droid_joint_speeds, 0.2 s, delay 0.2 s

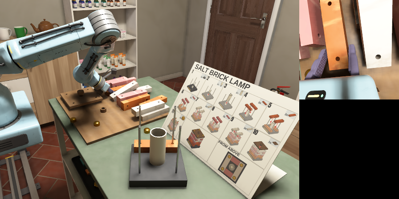R joints 17 71 48 124 57 -80 154, 571 140 30, 72 -1 -70, 0 -100 0, 49. Torso joints 574. Base. Camera 119 -842 544, 51 73 -46, 83 -56 2

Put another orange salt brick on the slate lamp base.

[-0.01, 0.00, 0.00, 0.00, 0.01, -0.01, 0.00, 0.54, 0.000, 0.000, 0.000, 0.00]
